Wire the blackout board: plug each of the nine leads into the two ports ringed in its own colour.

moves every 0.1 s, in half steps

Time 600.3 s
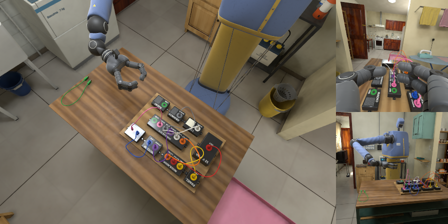C565 R479666365578514439439497421024t500476659i515522660m485522660e442605524

B461461502
R506496499 B461460502
B463461502
B465464502
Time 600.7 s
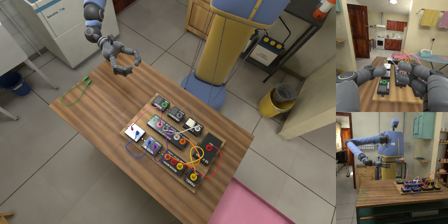C565 R471666385579514440440497420024t500476659i515522660m485522660e433605544

B469469502
B475475501
B481480501
B488487500
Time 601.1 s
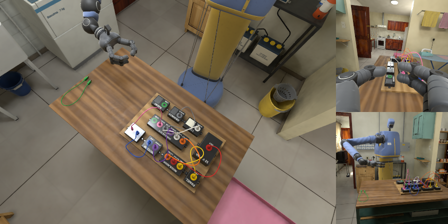C565 R466666399579514440440497420024t500476659i515522660m485522660e427605557

hold
hold
hold
hold
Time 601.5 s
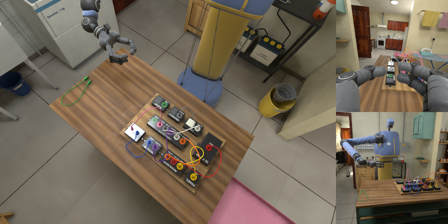C565 R466666400579514440440497420024t500476659i515522660m485522660e426605559

hold
hold
hold
hold
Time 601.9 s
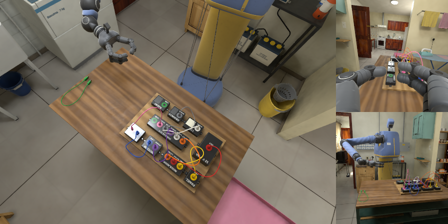C565 R465666401579514440440497420024t500476659i515522660m485522660e426605559

R504496501500500502500
R500496502492498509500
R493496503482498519500
R485496501466494536500
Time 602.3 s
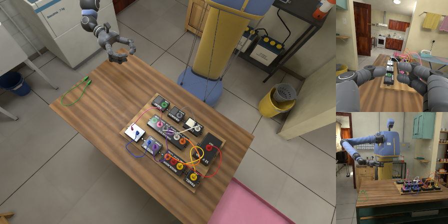C565 R464666400578516440441488420024t500476659i515522660m485522660e426604560

R479496502455492552500
R471494502446488563500
R467496503444486566500
R465496503443482568500
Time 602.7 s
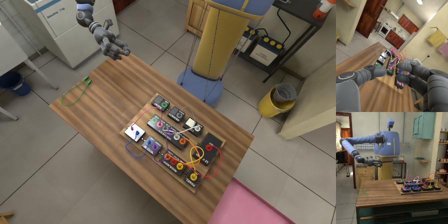C565 R459666401575524439459445428024t500476659i515522660m485522660e426600561

R465496503445480570500e496476497
R463496503447478571500e497470495
R463494503449474571500e501476496
R465496503449472569500e497482493
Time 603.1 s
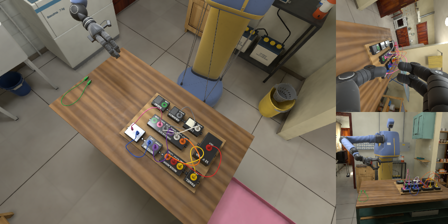C565 R449666401569537438513409460024t500476659i515522660m485522660e426595561

R467496503451468570500
R465494503453466570500
R467496503455464568500
R465496503455460568500
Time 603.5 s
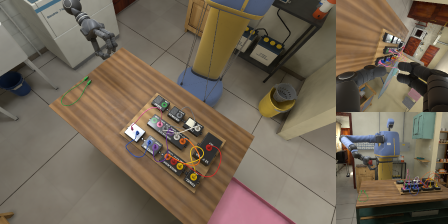C565 R442667402563547438557418496024t500476659i515522660m485522660e425591560

R465496503458458567500
R465496503459456569500
R465496503462454568500
R465496503466450567500e498472469
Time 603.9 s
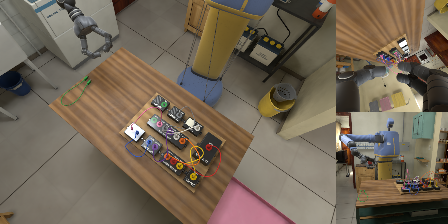C565 R432667402555559441583466544024t500476659i515522660m485522660e425587558

R465494501468448565500
R465494499470444565500
R465498503472440566500
R465496503475436564500
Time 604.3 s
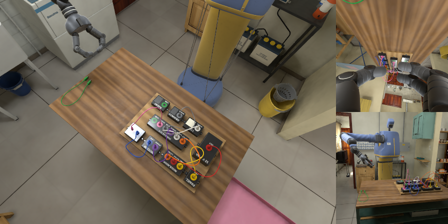C565 R424667403548570447562516577024t500476659i515522660m485522660e424581552

R465496503477434563500e499464453
R465500501482432560500e502456439
R465510501488428559500
R465534499497422556500
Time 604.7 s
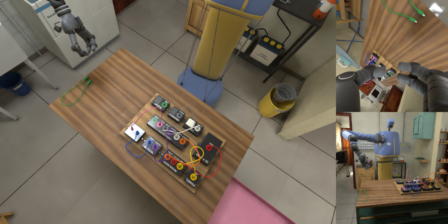C565 R416668403540581456513542590024t500476659i515522660m485522660e425573542

R465558499505420554500
R467580499515422546500e514486362
R469594500521426539500e519510355
R473606501524426533500e525532346
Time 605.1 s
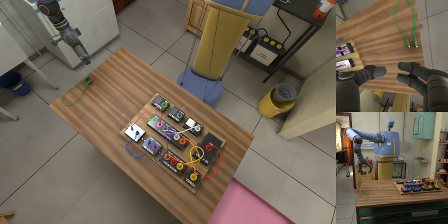C565 R407685404526595483443529577024t500476659i515522660m485522660e427569517

R475608501527424530500e534544342
R479604502528426524500
R484600501527434518500
R488586500524446513500
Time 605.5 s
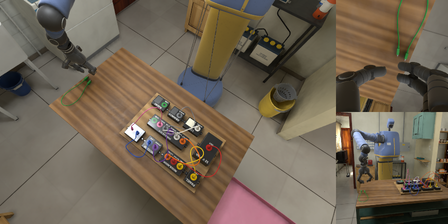C565 R400708405512599512408506539024t500476659i515522660m485522660e435576486

R496562501514468509500
R500538502507486506500
R501516504
hold
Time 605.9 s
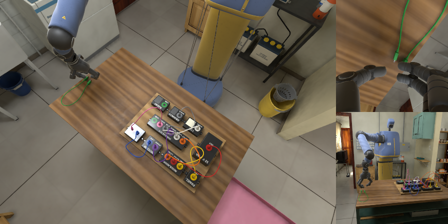C565 R399717405506598520403501525024t500476659i515522660m485522660e440580476

hold
hold
hold
hold
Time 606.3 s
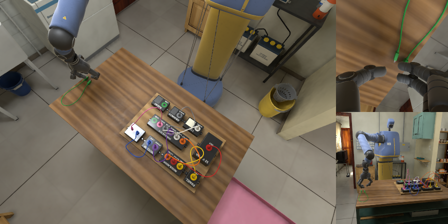C565 R399718405505598520403500525024t500476659i515522660m485522660e440581476

hold
hold
R501496504
hold
R503496505
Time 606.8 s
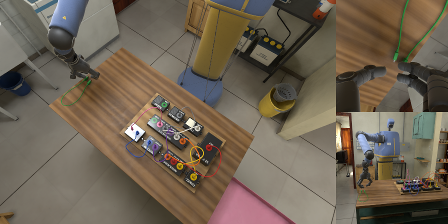C565 R399718405505598520403500525024t500476659i515522660m485522660e439581476

hold
hold
R499506494e517514469
R495516487502498502500e522520453
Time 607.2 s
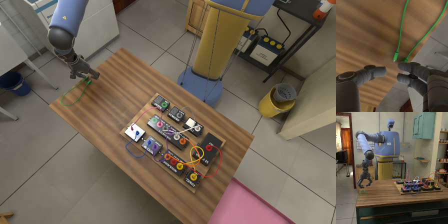C565 R399718405506598520403500525024t500476659i515522660m485522660e440580475

R488522479502494502500e533520437
R485522474500492500500e536524434
R486518477e534526442
R491518484500496502500e528532455
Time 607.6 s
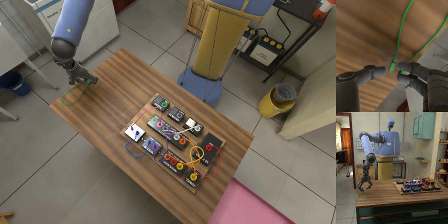C565 R395724400505598521402500521024t500476659i515522660m485522660e446583464

R497518493e521532469
R502520500
R502516502
R504512503
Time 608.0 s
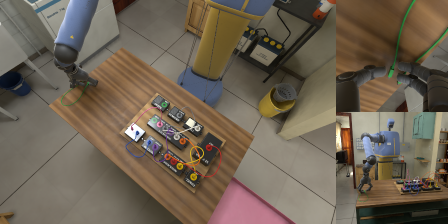C565 R394729399504598521402500520024t500476659i515522660m485522660e448586461

R504508503
R504506503
hold
hold
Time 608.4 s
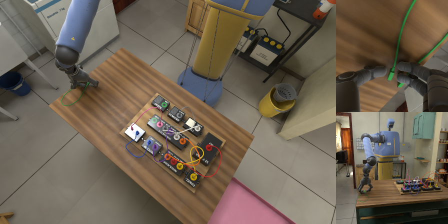C565 R394730399504598521402499520024t500476659i515522659m485522660e448587461

Ri500501501
Rt500504500i500496501m500495500
Rt500505500
Ri500496501m500495500
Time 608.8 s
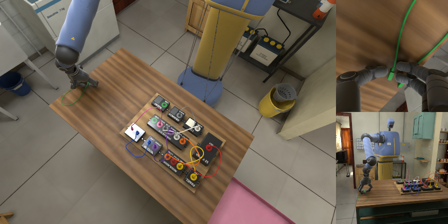C565 R394730399504598521402499520018t500479659i515520659m485519660e448587461

Rt500504500i500496501m500495500
Rt500503500i500496501m500495500
Rt500503500i500496501m500495500
Rt500504500i500496501m500495500
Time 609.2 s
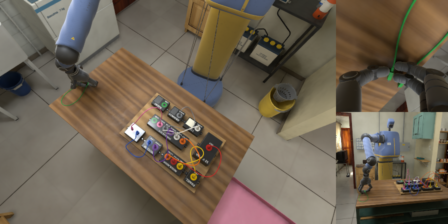C565 R394730399504598521402499520009t500483659i515515660m485514660e448587461

Rt500504500i500495500m500495500
Rt500499500m500495500
Ri500495500m500500499
R504500503i500495500m500501499
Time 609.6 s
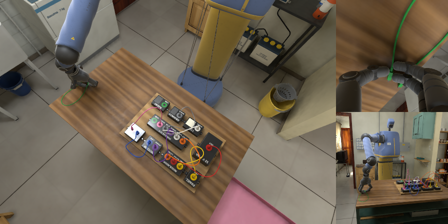C565 R394730399504598521402499520006t500482659i515511660m485511660e448587461

Ri500495500
R504500503i500496500
Ri500496500
Ri500496500
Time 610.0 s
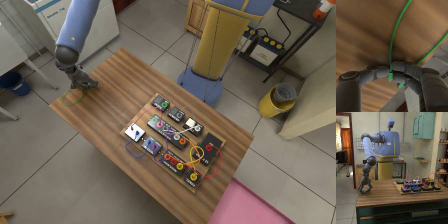C565 R394730399504598521402499520005t500482659i515507659m485512660e448588461

R505500503i500496501
Ri500496501
Rt500506497i500498499m500497498
R504502503t500513493i500493496m500491496
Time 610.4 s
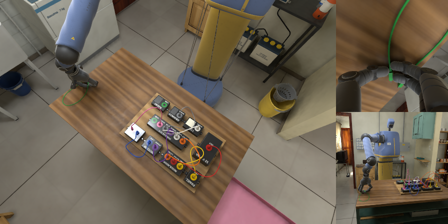C565 R394730399504598520402499520004t500483659i515505659m485512660e448587461

Rt500519488i500488492m500486492
Rt500519488i500487492m500485492
Rm500485492
R505498503
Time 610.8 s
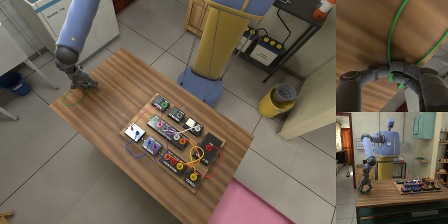C565 R394731399504598521402499520001t500485658i515505658m485511659e448588461

Rt500518488
Ri500487493
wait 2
R504482503
R504460503
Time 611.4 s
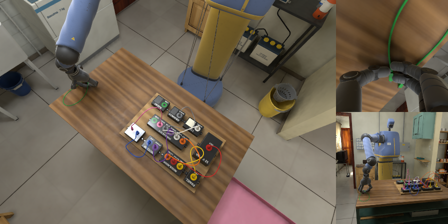C565 R394730399504598521402499520001t500485658i515505658m485511659e448587461

R501422506494502501500t500517489i500488493m500486493
R500394510487508502500t500514492i500490495m500489495e462438566
R497384516481522502500e450446596
R494396517479534504500t500516490i500488494m500487493e450466606
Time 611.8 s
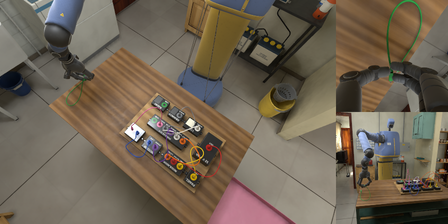C565 R394711400503599512404500527001t500485659i515505659m485511660e440573477

R494402517479544504500t500518488i500487492m500485492e455470609
R499402514475554503500e458476616
R505402513471562500500t500515491i500490494m500488494e461484633
R512400513467568499500t500517489i500488493m500487493e465496640
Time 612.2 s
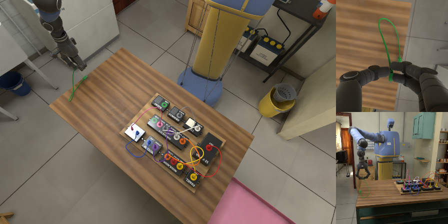C565 R393691402501600493421505561001t500485659i515505659m485511660e430566506

R527398508464574497500t500519488i500487492m500485492e472504645
R541394500460576496500i500486491m500484491
R560388488458576494500t500519487
R579382475457574489500
